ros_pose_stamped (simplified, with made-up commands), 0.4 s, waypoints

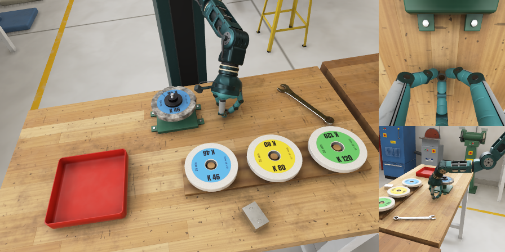R 574 -65 15, 0 0 -100, -73 68 0, 17, tips 0 -17 152, 15 8 152, -14 8 152. Base. Camera 1131 -343 697, -62 15 -77, 34 94 -9
pose: {position: {x: 0.5742, y: -0.0650, z: 0.0148}, orientation: {x: 0.400, y: -0.916, z: 0.000, w: 0.000}}
gripper: {position: 0.0167}
thumb: {thumb_x: 0.0000, thumb_y: -0.0173, thumb_z: 0.1518}
index: {index_x: 0.0146, index_y: 0.0084, index_z: 0.1519}
middle: {middle_x: -0.0136, middle_y: 0.0079, middle_z: 0.1518}
base: {forward: 0.0000, left: 0.0000, turn_left: 0.000}

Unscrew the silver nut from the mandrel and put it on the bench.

pose: {position: {x: 0.5739, y: -0.0650, z: 0.0144}, orientation: {x: 0.400, y: -0.916, z: 0.000, w: 0.001}}
gripper: {position: 0.0271}
thumb: {thumb_x: 0.0000, thumb_y: -0.0233, thumb_z: 0.1518}
index: {index_x: 0.0201, index_y: 0.0117, index_z: 0.1519}
middle: {middle_x: -0.0192, middle_y: 0.0112, middle_z: 0.1519}
base: {forward: -0.0001, left: 0.0000, turn_left: 0.000}
